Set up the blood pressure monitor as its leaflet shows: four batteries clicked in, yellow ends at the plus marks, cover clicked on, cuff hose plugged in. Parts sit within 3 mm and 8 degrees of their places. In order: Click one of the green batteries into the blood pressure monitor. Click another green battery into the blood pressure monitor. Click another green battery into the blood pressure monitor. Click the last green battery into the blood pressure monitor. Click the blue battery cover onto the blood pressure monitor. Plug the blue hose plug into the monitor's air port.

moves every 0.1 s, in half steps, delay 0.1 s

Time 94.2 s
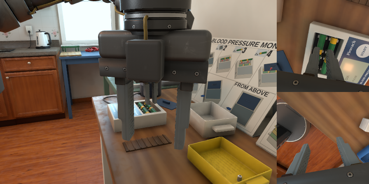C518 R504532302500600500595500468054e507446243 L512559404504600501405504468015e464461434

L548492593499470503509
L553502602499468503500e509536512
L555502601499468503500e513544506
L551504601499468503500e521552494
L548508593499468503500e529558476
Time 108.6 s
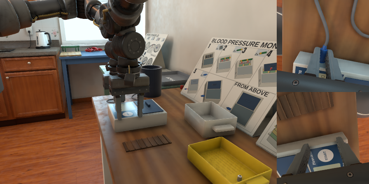C518 R494565385500600500404500471054e504472329 L482571421500600500596500528013e447475463

hold
R500502500 L501492502
R500486500 L501476502
R503460492 L501452504
R506432476 L498426507
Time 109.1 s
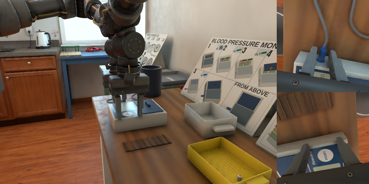C518 R494564385500600500404500471054e504472329 L482569422500600500596500528025e446473463

R510426458 L493412515e467438504
R516434441e518446440 L488414530
R519448442e512442440 L487430535
R515462454e504450454 L492450531e465454503
R509480473e502472471 L495470521e479462495
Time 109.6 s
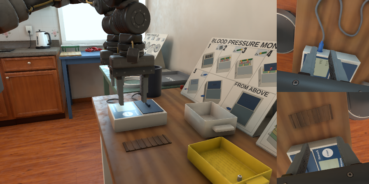C518 R497547374500600501404501471054e507458317 L480549427501600500596499528025e437460466

R504492488
hold
R502500499 L500502500
hold
hold
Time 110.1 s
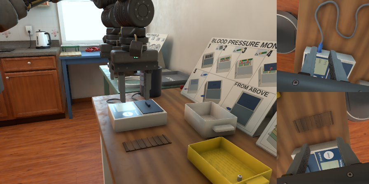C518 R498545371500600500404500471054e508454313 L480545430500600500596500528025e434455465

hold
hold
hold
hold
hold
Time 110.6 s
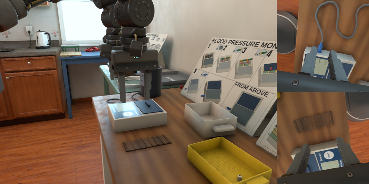C518 R498545371500600500404500472054e508454313 L480545430500600500596500528025e434455465

hold
hold
hold
hold
hold
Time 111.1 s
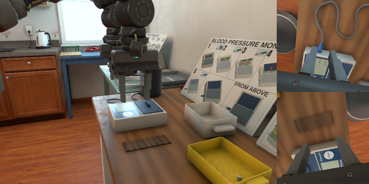C518 R498545371500600500404500472054e508454313 L480545430500600500596500528025e434455465

done
